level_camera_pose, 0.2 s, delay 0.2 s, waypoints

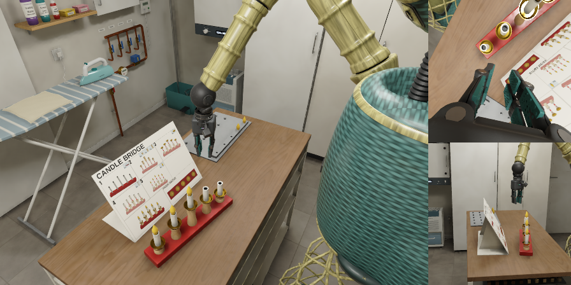R -42 685 872, 0 100 0, -99 0 14, 30. Base. Camera 947, -1 60 80, 100 1 0
R489671468500600500401500514030 B500500500

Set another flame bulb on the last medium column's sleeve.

R497674487500600501401500484030 B500500499
